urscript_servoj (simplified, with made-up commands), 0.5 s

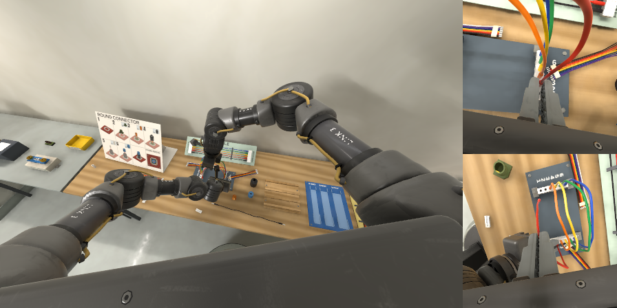R joints 83 -1 -112 77 -55 -4 98, 523 41 201, 7 20 -98, 94 -33 0, 2. L joints 52 9 -112 79 -7 -51 100, 517 -22 56, 59 -26 -76, -41 -91 -1, 5. Torso joints 923. Base. Camera 122 -10 830, 59 -8 -80, -14 -99 0
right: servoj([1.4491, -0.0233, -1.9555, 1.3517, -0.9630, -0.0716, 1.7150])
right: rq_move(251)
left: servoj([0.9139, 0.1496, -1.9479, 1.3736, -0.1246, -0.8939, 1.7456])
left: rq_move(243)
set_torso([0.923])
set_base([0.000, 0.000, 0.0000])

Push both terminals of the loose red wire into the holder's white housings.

right: servoj([1.4493, -0.0235, -1.9556, 1.3477, -0.9627, -0.0681, 1.7123])
right: rq_move(255)
left: servoj([0.9098, 0.1403, -1.9657, 1.3450, -0.1164, -0.8720, 1.7570])
left: rq_move(255)
set_base([0.000, 0.000, 0.0002])
